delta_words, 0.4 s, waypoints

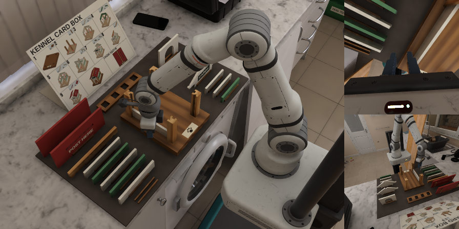R -71 1080 709, -1 100 1, 9 0 100, 24. Base. Camera 1213, 0 81 59, 100 0 0

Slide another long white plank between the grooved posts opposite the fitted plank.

R left 18 down 18 near 67 ccw 31 B500500500
